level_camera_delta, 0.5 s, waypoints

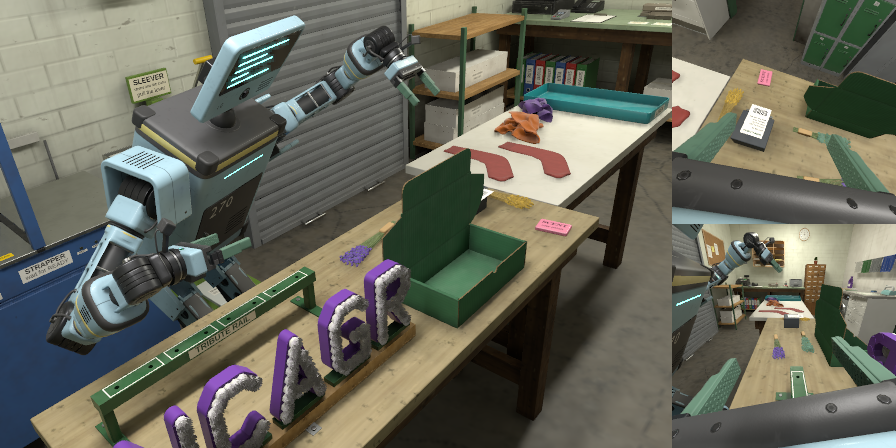R -269 569 1013, 68 7 73, 72 -24 -65, 110. L 223 452 1582, 58 68 -45, -60 -1 -80, 110. Base. Camera 829, -4 47 88, 100 7 0

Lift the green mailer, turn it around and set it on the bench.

R499500499500500500500 L499499499500500500500 B616525384
